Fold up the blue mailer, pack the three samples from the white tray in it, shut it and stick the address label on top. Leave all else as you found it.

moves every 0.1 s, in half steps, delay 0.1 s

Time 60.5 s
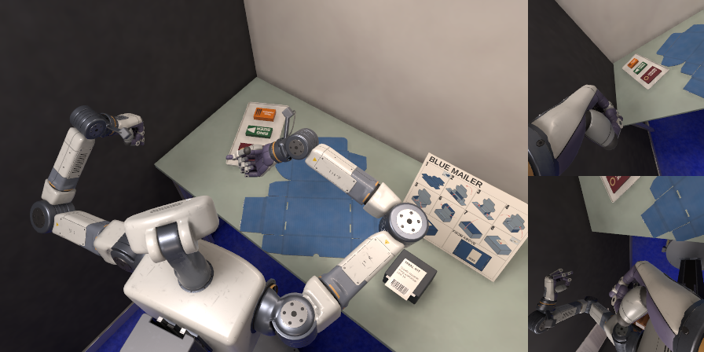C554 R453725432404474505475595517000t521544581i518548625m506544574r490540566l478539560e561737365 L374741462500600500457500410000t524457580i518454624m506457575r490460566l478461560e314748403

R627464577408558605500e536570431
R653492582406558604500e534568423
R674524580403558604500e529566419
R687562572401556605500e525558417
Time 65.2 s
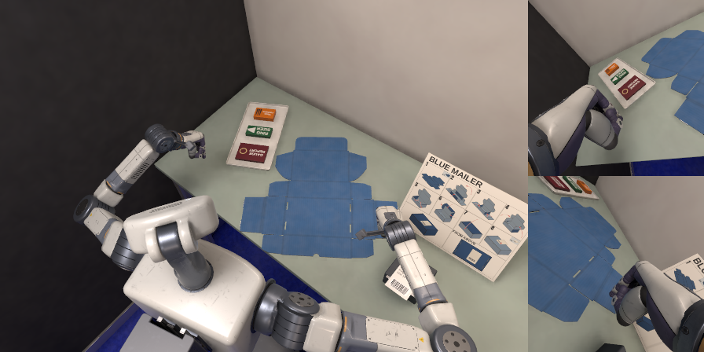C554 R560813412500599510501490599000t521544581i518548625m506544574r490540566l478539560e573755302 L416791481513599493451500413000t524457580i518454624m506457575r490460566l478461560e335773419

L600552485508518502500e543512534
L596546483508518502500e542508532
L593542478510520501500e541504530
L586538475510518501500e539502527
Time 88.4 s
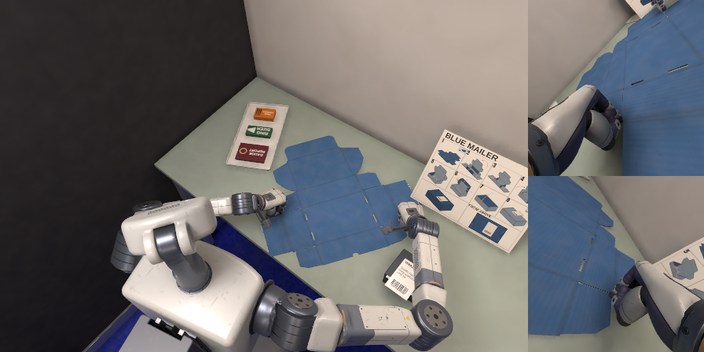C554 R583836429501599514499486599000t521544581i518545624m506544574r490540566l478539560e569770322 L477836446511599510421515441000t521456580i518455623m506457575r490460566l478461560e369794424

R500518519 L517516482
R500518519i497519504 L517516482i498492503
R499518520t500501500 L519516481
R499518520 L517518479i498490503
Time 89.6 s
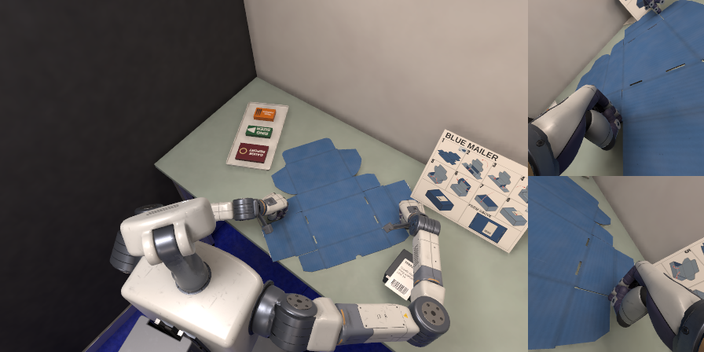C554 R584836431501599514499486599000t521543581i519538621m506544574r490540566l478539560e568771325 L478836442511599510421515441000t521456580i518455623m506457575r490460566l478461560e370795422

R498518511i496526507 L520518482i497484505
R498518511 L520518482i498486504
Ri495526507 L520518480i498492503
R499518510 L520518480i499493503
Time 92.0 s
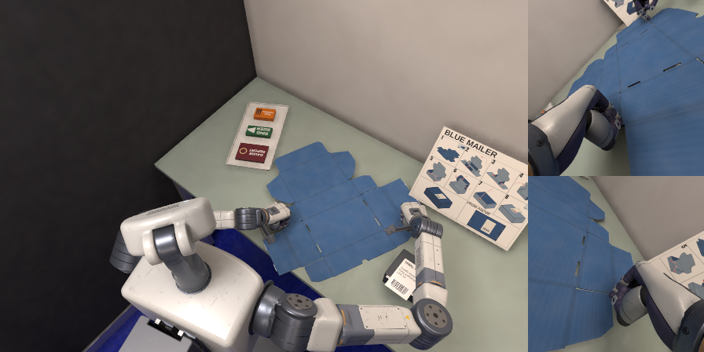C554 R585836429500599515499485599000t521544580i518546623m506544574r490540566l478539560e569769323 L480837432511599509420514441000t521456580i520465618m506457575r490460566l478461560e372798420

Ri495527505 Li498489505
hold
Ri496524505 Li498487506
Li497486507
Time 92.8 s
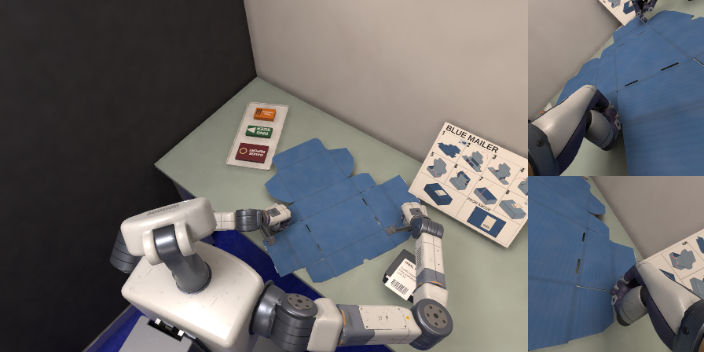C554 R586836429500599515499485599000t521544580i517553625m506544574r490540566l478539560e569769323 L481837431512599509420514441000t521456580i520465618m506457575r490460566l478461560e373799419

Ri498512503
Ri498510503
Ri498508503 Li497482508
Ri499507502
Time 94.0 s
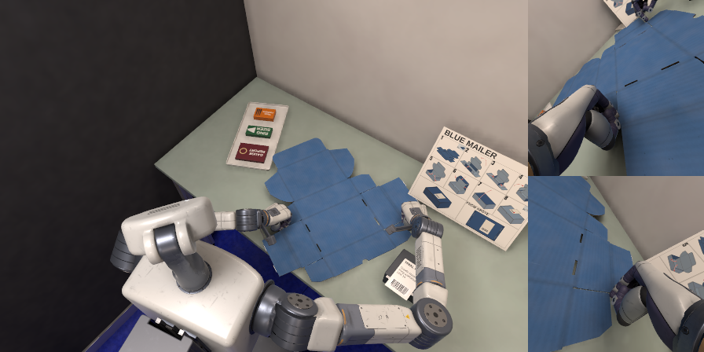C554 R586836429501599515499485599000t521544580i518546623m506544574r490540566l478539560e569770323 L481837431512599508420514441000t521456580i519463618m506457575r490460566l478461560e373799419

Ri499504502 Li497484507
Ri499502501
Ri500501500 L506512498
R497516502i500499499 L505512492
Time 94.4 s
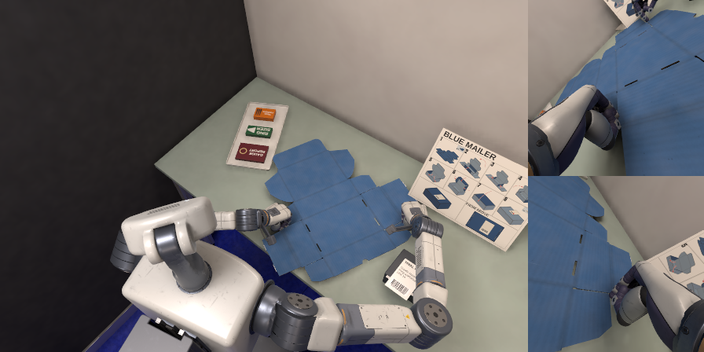C554 R586836429501599515499485599000t521544580i518545623m506544574r490540566l478539560e569770323 L481837431512599508421514441000t521456580i520464618m506457575r490460566l478461560e373799419

R497516502 L502512489
R497514502i500501501 L502512484i497485507
R497512502i500501501 L504512483i497487506
Ri500500501 L504512481
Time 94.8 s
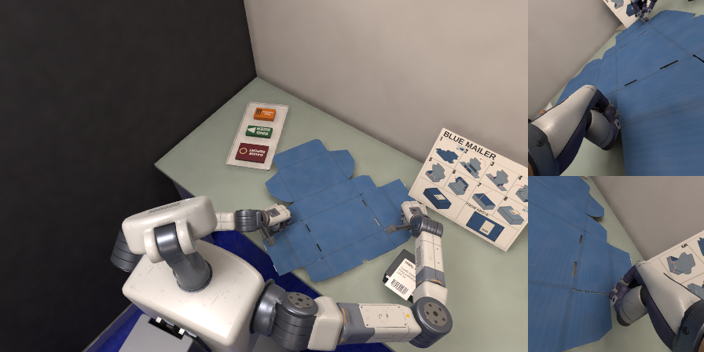C554 R586836430500599515499485599000t521544580i518542622m506544574r490540566l478539560e569770323 L480836430511599509421514441000t521456580i519460620m506457575r490460566l478461560e372799418

R497510502i500499500 L504510483i498490504
L502510484i498491504
R495508503 L502510484
Ri500502500 L500508486i498492503
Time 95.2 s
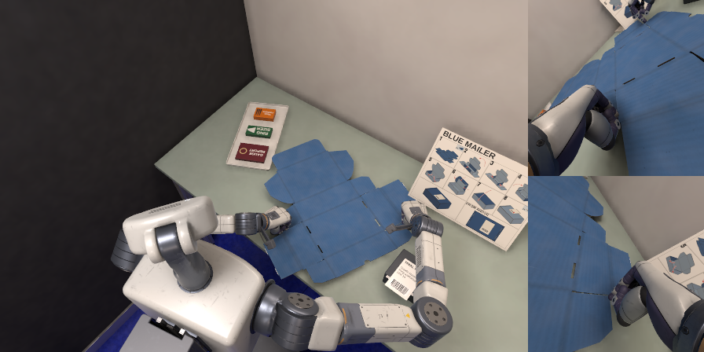C554 R586836430500599515499485599000t521544580i519539621m506544574r490540566l478539560e569770323 L480836427511599509421514441000t521456580i518458622m506457575r490460566l478461560e372800417

R495508503 L501510487i499494502
Ri499505502 L503510491
R498506501i499506503 L503508491i498493503
L503508491
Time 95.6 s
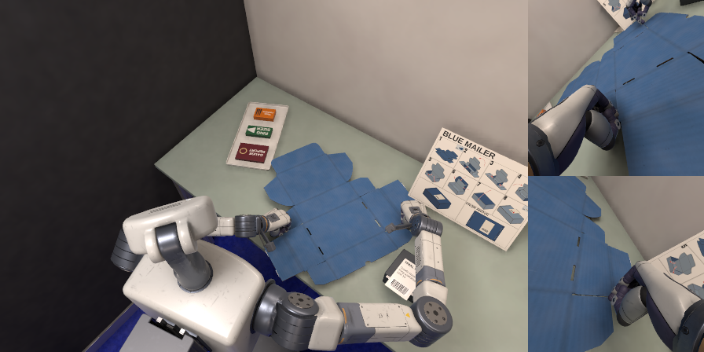C554 R586836430500599514499486599000t521544580i519538620m506544574r490540566l478539560e569770324 L480836425511599509421514441000t521456580i519458621m506457575r490460566l478461560e372801417

L502508492i498493503
Ri499506503 L503508493i499495503
L503508493
R498508501 L505508492i499497502
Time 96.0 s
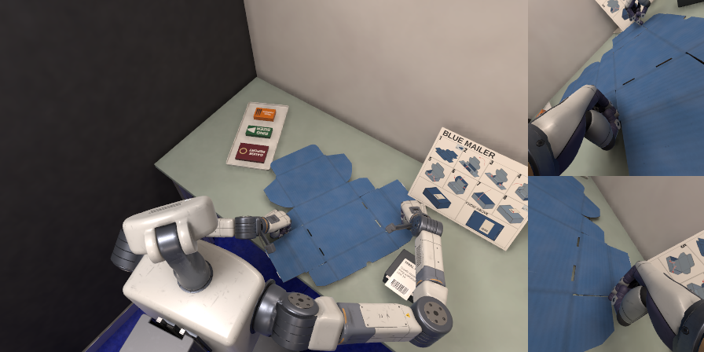C554 R586836430500599514499486599000t521544580i519539620m506544574r490540566l478539560e569770324 L480836424512599508421514441000t521456580i518458621m506457575r490460566l478461560e372801416

L505510492i499497501
Ri498506502 L505510492i499496501
L505508492i499494502
L505508492
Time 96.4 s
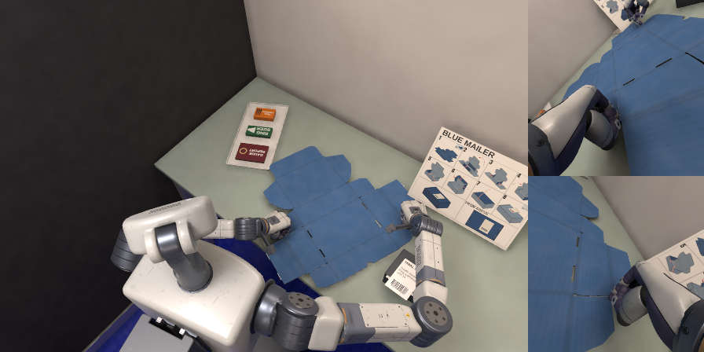C554 R586836430500599514499486599000t521544580i519539620m506544574r490540566l478539560e569770324 L480836422511599508421514441000t521456580i519461620m506457575r490460566l478461560e373802416

L505508492
Ri499505503 L503508493
R499508503 L503508493i499494503
Ri499504502 L503508493
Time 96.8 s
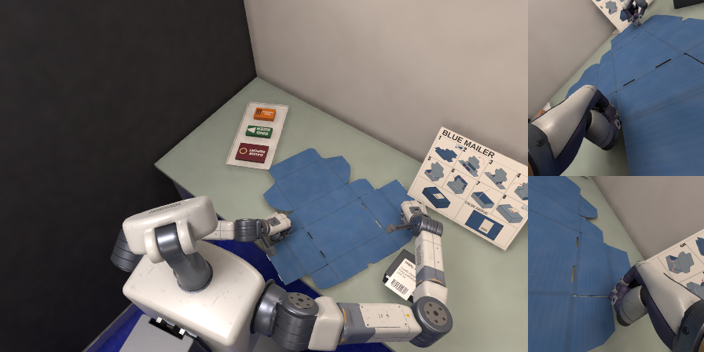C554 R586836430500599514499486599000t521544580i519539620m506544574r490540566l478539560e569770324 L480836421512599508421514441000t521456580i519461620m506457575r490460566l478461560e373802415

Ri499504502 L505508492
L505508492
Ri499504502 L505508492i499495503
L505508492
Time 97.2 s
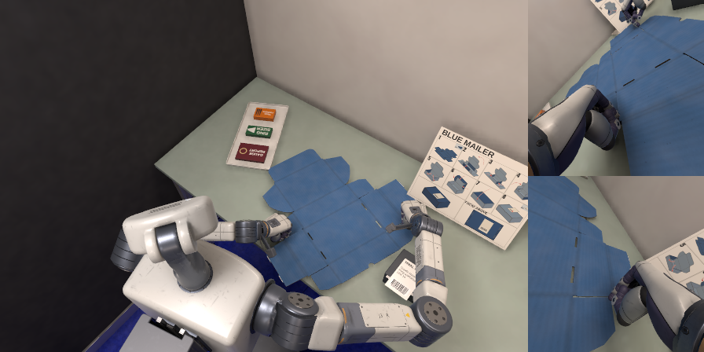C554 R586836430500599514499486599000t521544580i519538620m506544574r490540566l478539560e569770324 L481836420511599508420514441000t521456580i519461620m506457575r490460566l478461560e374803414

R500508500 L503508493
L503508493i499495502
L505508492
L505508492i499494502
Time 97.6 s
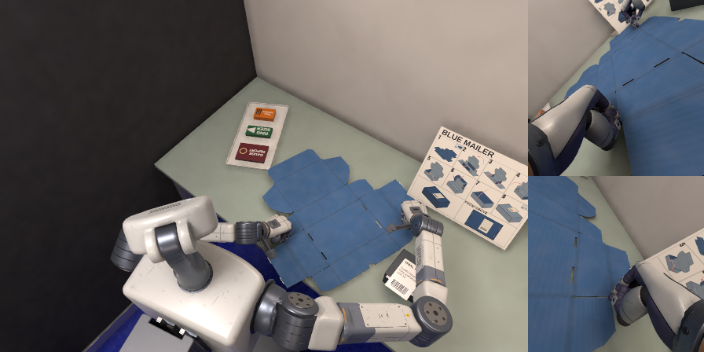C554 R586836430500599514499486599000t521544580i519538620m506544574r490540566l478539560e569770324 L481836419511599509420514441000t521456580i519461621m506457575r490460566l478461560e374803414

L505508492i498492503
L503508493
L505508492
L505508492
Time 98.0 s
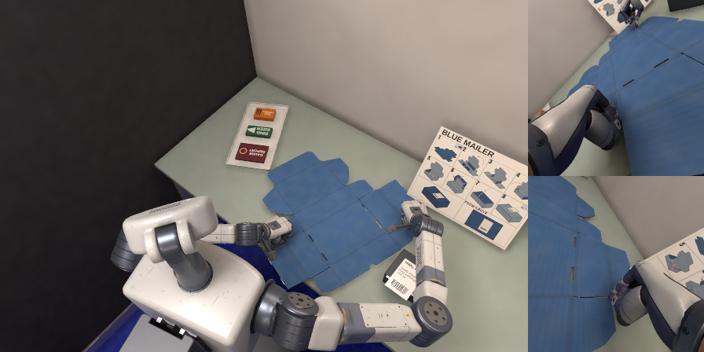C554 R586836430500599514499486599000t521544580i519538620m506544574r490540566l478539560e569770324 L481836418511599509420514441000t521456580i519460620m506457575r490460566l478461560e374804413

L505508492
L505508492
L505508492i499494503
L506508494
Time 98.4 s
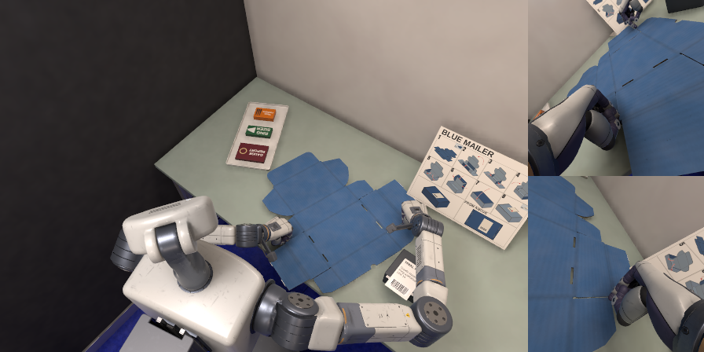C554 R586836430500599514499486599000t521544580i519538620m506544574r490540566l478539560e569770324 L481836416512599508420514441000t521456580i519460620m506457575r490460566l478461560e375804413

R498508501 L506508494i499495503
L505508492
L505508492
L505508492i499494502e506500501
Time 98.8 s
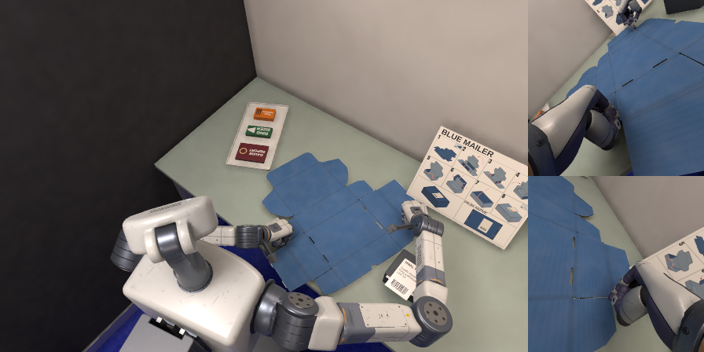C554 R586836430500599514499486599000t521544580i519538620m506544574r490540566l478539560e569770324 L481836415512599508421514441000t521456580i519461621m506457575r490460566l478461560e375804412

L505508492
L505508492i498493503
Li498492503
hold
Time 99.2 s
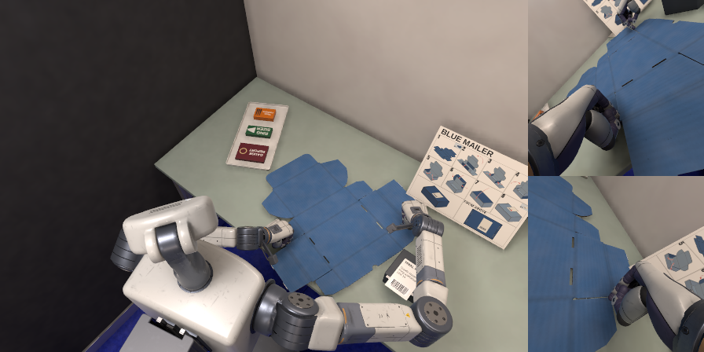C554 R587836430500599514499486599000t521544580i519539620m506544574r490540566l478539560e569770324 L482836414511599509421514441000t521456580i519461620m506457575r490460566l478461560e376804413

hold
hold
hold
Li498493504
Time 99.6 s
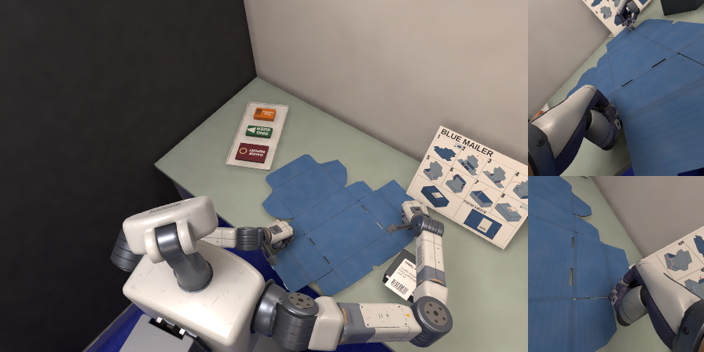C554 R587836430500599515499485599000t521544580i519539620m506544574r490540566l478539560e569770324 L482837414511599508420514441000t521456580i519461620m506457575r490460566l478461560e376805412

Li499494503
Li499495503
hold
hold
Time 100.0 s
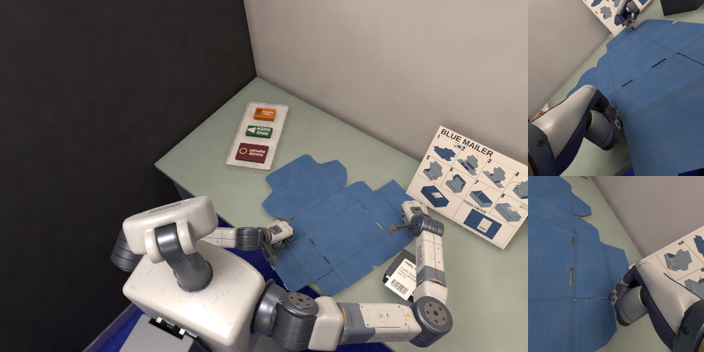C554 R587836430500599515499485599000t521544580i519539620m506544574r490540566l478539560e569770324 L482836414511599508420514441000t521456580i519461620m506457575r490460566l478461560e376805412

hold
hold
hold
Ri499503502 Li498493503
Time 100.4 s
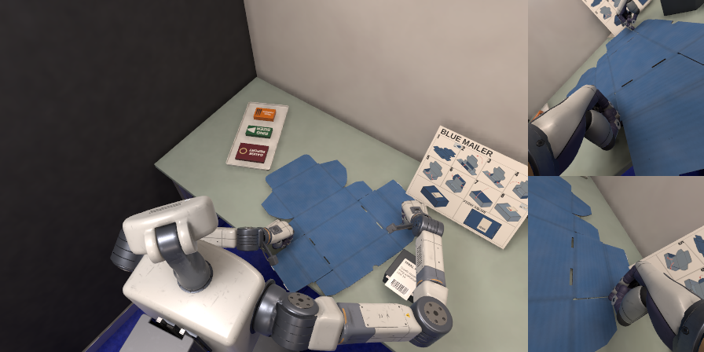C554 R586836430500599515499485599000t521544580i519539620m506544574r490540566l478539560e569770324 L482836414511599508420514441000t521456580i519462620m506457575r490460566l478461560e376805412

Li498492503
hold
R498508501 Li498492504
Ri499504501
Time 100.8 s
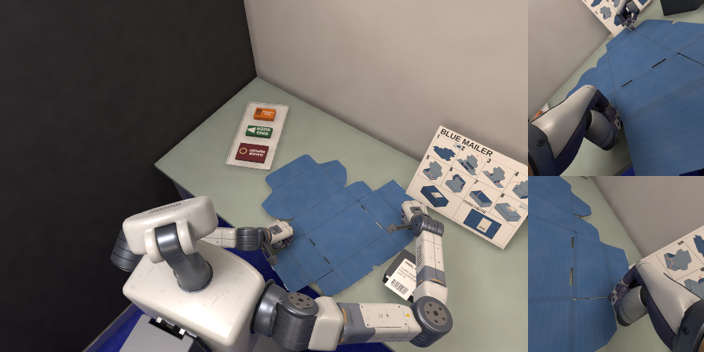C554 R586836430500599515499485599000t521544580i519539621m506544574r490540566l478539560e569770324 L482837414511599508420514441000t521456580i519462620m506457575r490460566l478461560e376805412

hold
Ri499505502
hold
Li498491504
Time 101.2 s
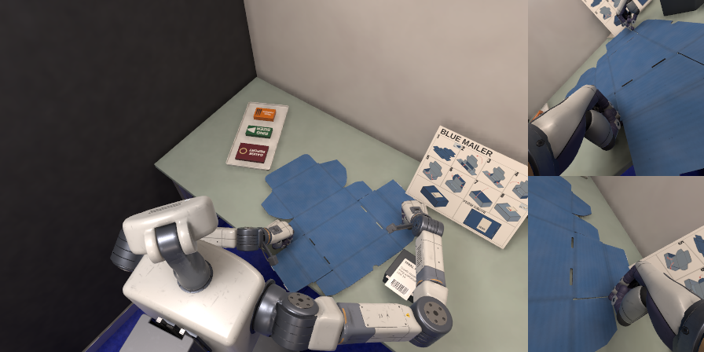C554 R586836430500599515499485599000t521544580i519539620m506544574r490540566l478539560e569770324 L482836413511599508420514441000t521456580i519462620m506457575r490460566l478461560e376805412

Ri499504502
Li498490504
hold
Li498489504
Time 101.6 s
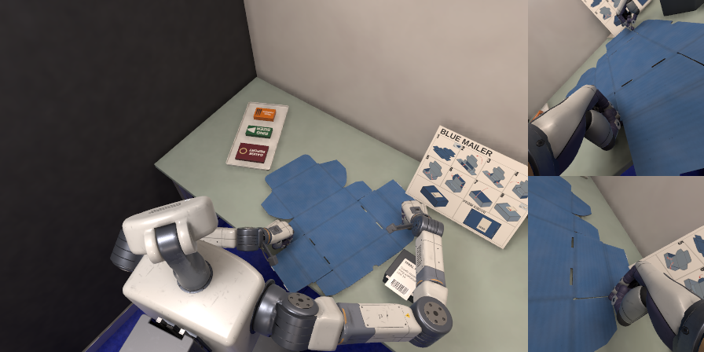C554 R586836430500599515499485599000t521544580i519539620m506544574r490540566l478539560e569770324 L482836413511599508420514441000t521456580i519462620m506457575r490460566l478461560e376805412

Ri499503502 L503508501i498488505
R498508501 L503506498
R497508499 L506506494
L506508491i498489504
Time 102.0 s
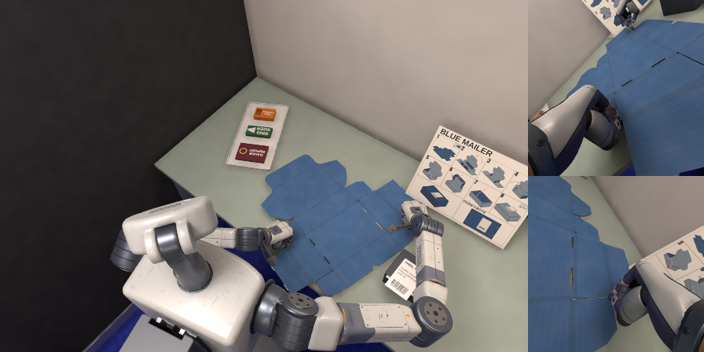C554 R586836430500599514499486599000t521544580i519539621m506544574r490540566l478539560e569770323 L482836413511599508420514441000t521456580i519460621m506457575r490460566l478461560e376805412

R497508499 L506508491
R497508499i499504501 L505508490i498490504
R496508498 L505508490
Ri499505502 L507508488
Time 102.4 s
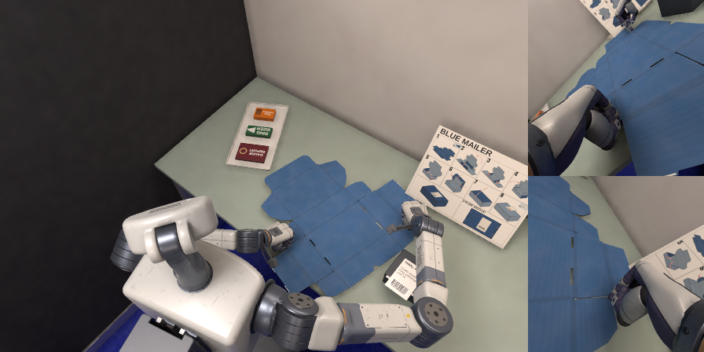C554 R586836430500599515499485599000t521544580i519540621m506544574r490540566l478539560e569769323 L482836412511599509420514441000t521456580i519459621m506457575r490460566l478461560e376805411

L508508490i498492503
L506508491i498493503
Ri499503501 L505508492
Ri499502501 L505508492
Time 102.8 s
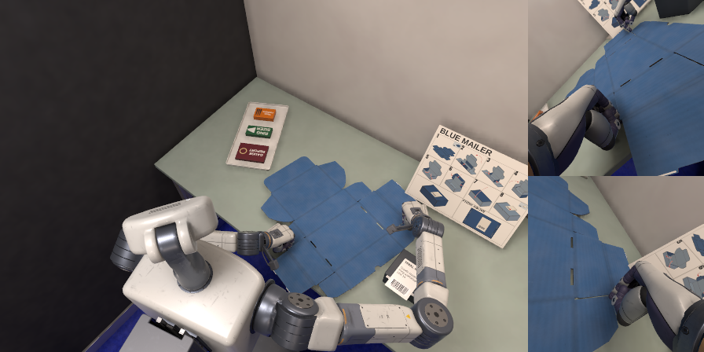C554 R587836429501599515499485599000t521544580i518542622m506544574r490540566l478539560e569769323 L482836410511599509420514441000t521456580i519459621m506457575r490460566l478461560e377806410

R495508503 L505508492i499494503
Li499495502
R493508504 L503508493i499496502
L505508492
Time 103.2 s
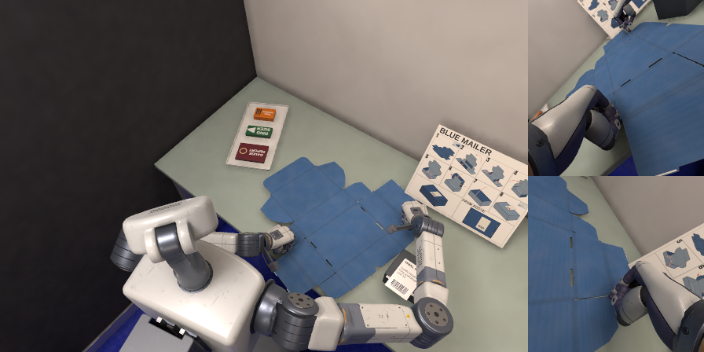C554 R586836429500599515499485599000t521544580i518541622m506544574r490540566l478539560e569769323 L483836409511599509421514441000t521456580i519460621m506457575r490460566l478461560e377807410

L505508492i499496502
Ri499503501 L505508492i499496502
L503506493
R495508503i499504501 L503506493
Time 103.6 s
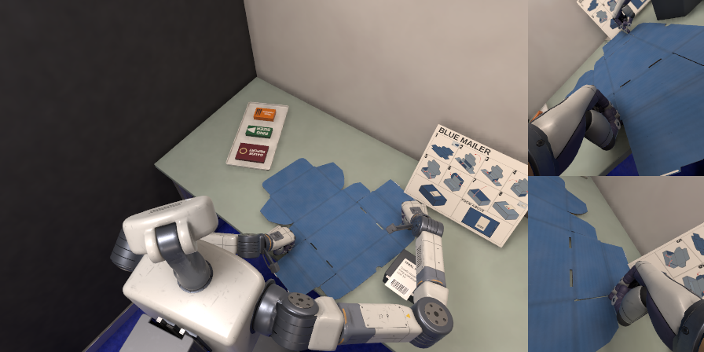C554 R586836430500599514499486599000t521544580i518541622m506544574r490540566l478539560e569769323 L483836408511599509421514441000t521456580i519461620m506457575r490460566l478461560e378807409

L503506493
R495508503 L505506492
Ri499504502 L505506492
R495508503i499503502 L505506492
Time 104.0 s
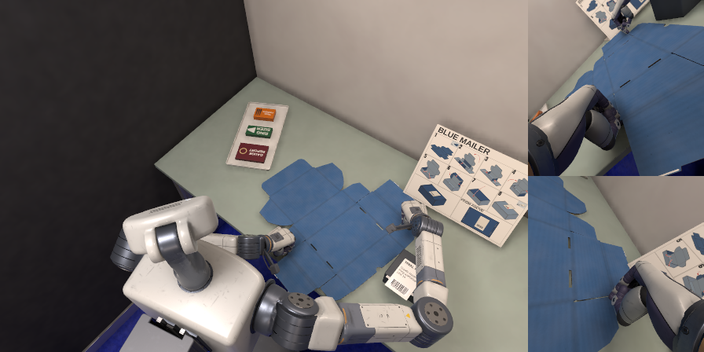C554 R586836430500599514499486599000t521544580i519541621m506544574r490540566l478539560e569769323 L483836406511599508420514441000t521456580i519461620m506457575r490460566l478461560e378807409

L505506492
R495508503i499502501 L505506492
Ri499503501 L505506492
R495508503
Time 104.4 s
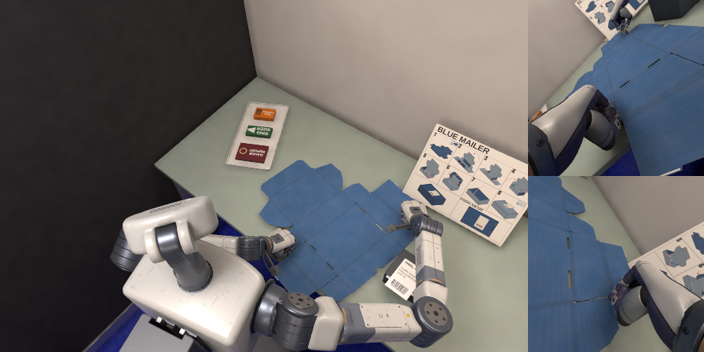C554 R586836430500599514499486599000t521544580i519539621m506544574r490540566l478539560e569770323 L483836405511599509421514441000t521456580i519462620m506457575r490460566l478461560e379808408

Ri499504502 L505506492
R495506503
L505506492
L506506494i499493503
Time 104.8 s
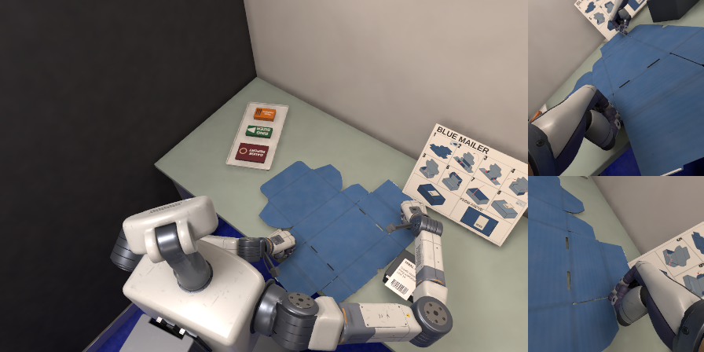C554 R586836430500599514499486599000t521544580i519538620m506544574r490540566l478539560e569770324 L483837404511599508420514441000t521456580i519462620m506457575r490460566l478461560e379808407

R493506504 L506506494
Ri499506503 L506506494i498493503
R494506506 L505506492
L505506492
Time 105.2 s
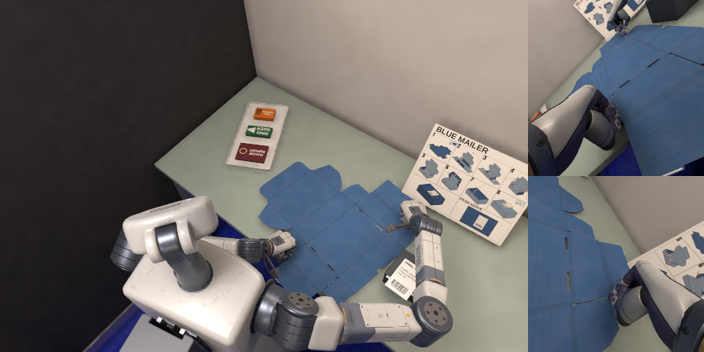C554 R586836430501599514499486599000t521544580i519538620m506544574r490540566l478539560e569770324 L484837403511599508420514441000t521456580i519462619m506457575r490460566l478461560e379808407

Ri498507503 L506506494
L506506494
Ri498508503 L507506493
R494506506 L506506491
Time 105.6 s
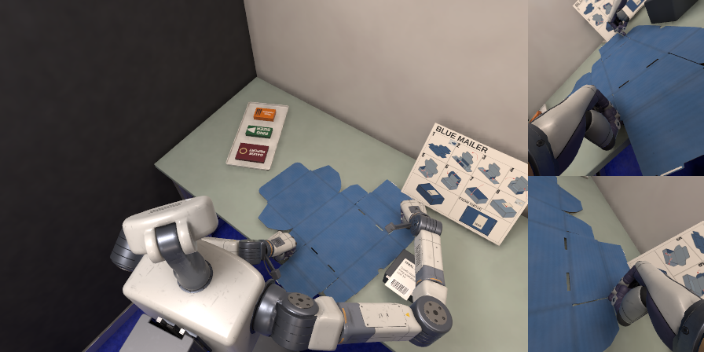C554 R586836431501599514499486599000t521544580i519538620m506544574r490540566l478539560e569770324 L484837402511599509421514441000t521456580i519462620m506457575r490460566l478461560e380809406

Ri498508504 L506506491
Ri498508504
L506506494
hold
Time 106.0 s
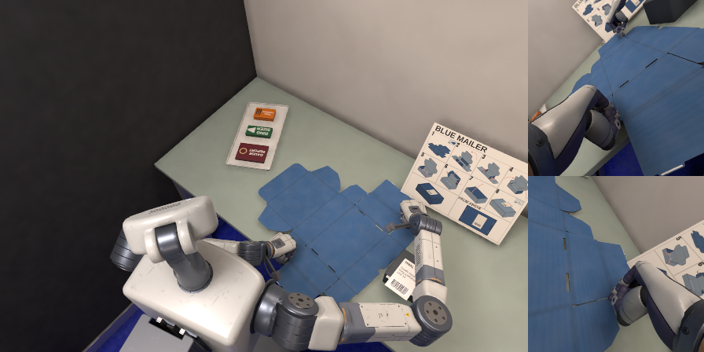C554 R585836431501599514499486599000t521544580i519538620m506544574r490540566l478539560e569770324 L484837401511599509421514441000t521456580i519462620m506457575r490460566l478461560e380809406

hold
Ri498509504 Li499494503
hold
hold
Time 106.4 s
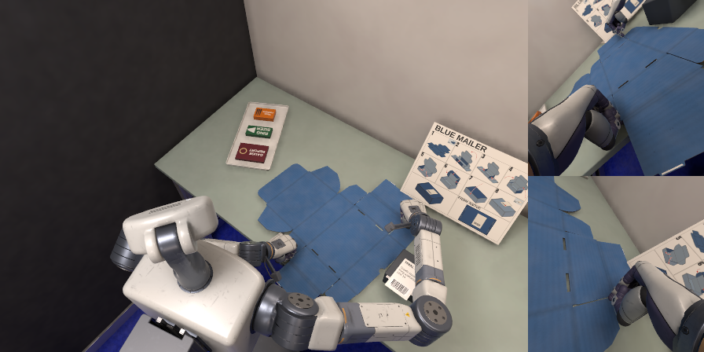C554 R585836431500599514499486599000t521544580i519539620m506544574r490540566l478539560e569770324 L484837401511599508420514441000t521456580i519462619m506457575r490460566l478461560e380809406

R496508505
Ri498509504
hold
hold
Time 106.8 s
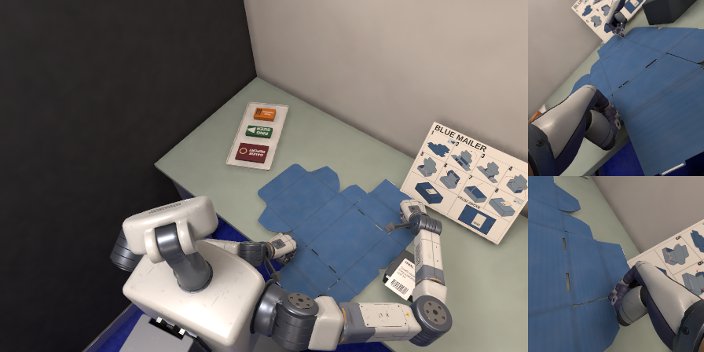C554 R585836431500599514499486599000t521544580i519539620m506544574r490540566l478539560e569770324 L484837401511599508420514441000t521456580i519462619m506457575r490460566l478461560e380809406

hold
Ri498509504
Ri498510504
hold
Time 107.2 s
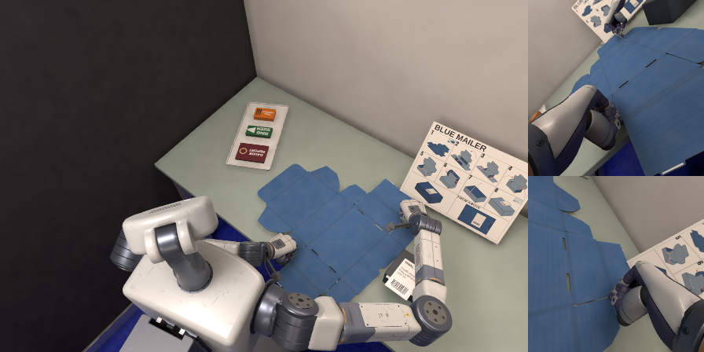C554 R585836431500599514499486599000t521544580i519539621m506544574r490540566l478539560e569770324 L484837401511599508420514441000t521456580i519462619m506457575r490460566l478461560e381809406

hold
Ri498510504 Li498495503
hold
hold
Li498494503
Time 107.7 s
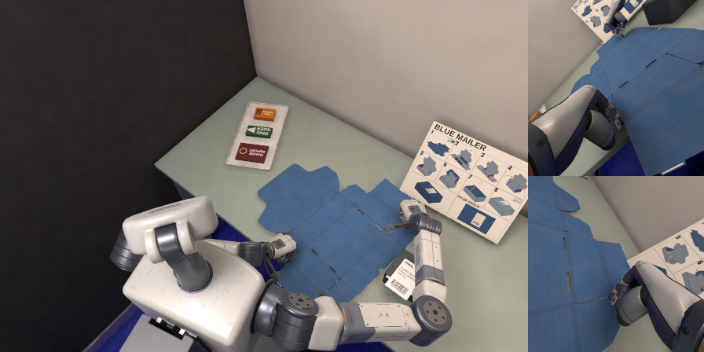C554 R585836431500599514499486599000t521544580i519540621m506544574r490540566l478539560e569770324 L484837401511599508420514441000t521456580i519463620m506457575r490460566l478461560e381809406

hold
hold
hold
Li498493503
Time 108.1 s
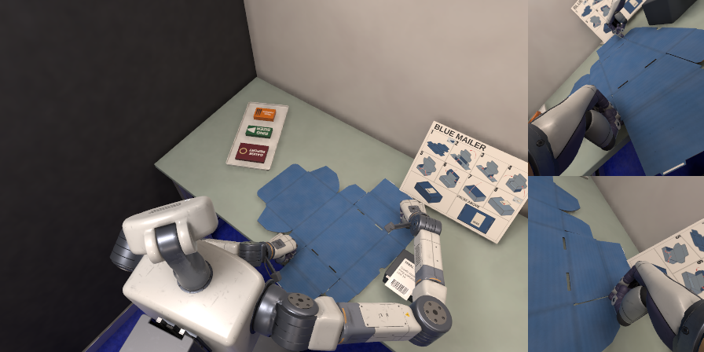C554 R585836431500599514499486599000t521544580i519541621m506544574r490540566l478539560e569770324 L484837400511599508420514441000t521456580i519463620m506457575r490460566l478461560e381809406

hold
Li498492503
Li498490504
Li497489504
